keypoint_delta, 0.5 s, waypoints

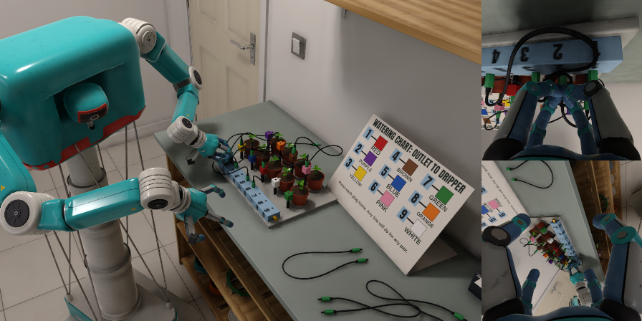R -74 755 807, 48 76 44, -77 12 63, 100, tips 0 -57 124, 57 0 123, 0 57 123, -57 0 123. L -46 928 1301, 72 65 22, -65 55 52, 1, tips 0 5 118, 5 0 118, 0 -9 121, -9 0 121. Base. Camera 1003, 0 59 81, 100 0 0

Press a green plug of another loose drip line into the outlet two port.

R501500500503500497496501503t500500500i500500500m500500500r500500500 L501515500502498499496504503t500488492i481500487m500524482r525500482 B500500500
